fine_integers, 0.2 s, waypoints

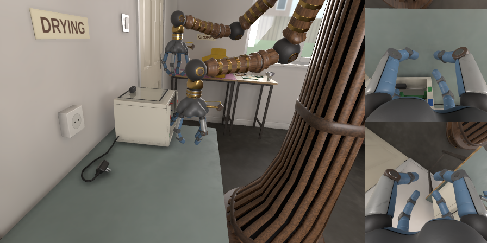R 653 -177 252, 0 0 -100, 0 100 0, 60, tips 0 -39 179, 40 0 179, 0 40 179, -40 0 179. L 463 231 53, -1 1 -100, -80 60 1, 161, tips 0 40 178, 39 0 179, 0 -140 161, -40 -1 178. Base. Camera 332 1003 450, 20 -90 -39, -97 -24 6
65281,-17703,25190,-2,-31398,-28,5961,0,-3944,17900,3976,2,17869,0,3977,17870,-3976,2,17869,46286,23133,5343,14020,-28093,-204,16090,0,4012,17849,3941,-33,17872,34,-14038,16054,-4024,-60,17833,0,0,0

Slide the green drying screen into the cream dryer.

65293,-17705,25184,-3,-31394,-15,5981,0,-3949,17903,4014,2,17882,0,4015,17882,-4015,2,17882,46374,23110,5425,14066,-28117,-119,15903,0,4019,17843,3989,-40,17924,1,-13956,16034,-4015,-57,17838,-3,8,-2
